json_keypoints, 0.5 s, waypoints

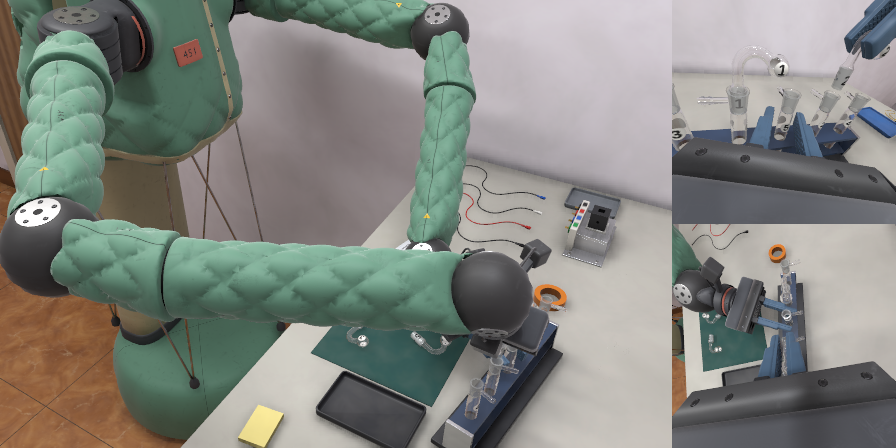R 923 -406 194, 4 59 -80, 100 -9 -1, 8. L 935 -345 94, 83 -53 -18, -54 -84 -1, 28. Camera 987 -1033 804, -36 73 -59, 90 44 -1
{"right": {"points": [917.9, -476.7, 290.8, 908.7, -404.4, 194.4, 936.8, -406.9, 194.0]}, "left": {"points": [836.1, -280.8, 115.4, 922.3, -365.0, 94.1, 948.4, -324.6, 94.7]}}

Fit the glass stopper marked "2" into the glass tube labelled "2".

{"right": {"points": [916.8, -475.5, 282.9, 912.9, -404.3, 185.9, 933.1, -406.1, 185.9]}, "left": {"points": [836.3, -280.4, 115.9, 922.5, -364.6, 94.4, 948.5, -324.2, 94.4]}}
